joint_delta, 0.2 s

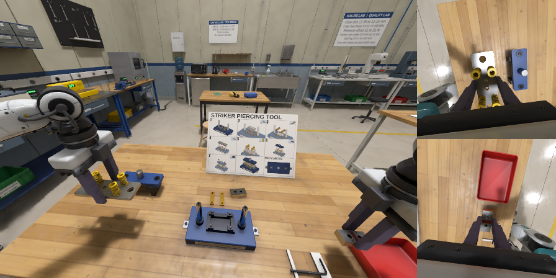R joints 104 75 -97 120 -84 93 -46, 374 -337 114, 0 1 -100, -100 -2 0, 30. L joints 102 69 -88 111 -81 101 -45, 406 334 159, 0 0 -100, 100 2 0, 58. Torso joints 386. Base. Camera 160 10 499, 86 9 -51, 11 -99 0

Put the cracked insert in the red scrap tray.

R482572502474474503403470 L503499502501502504502490 B500500500
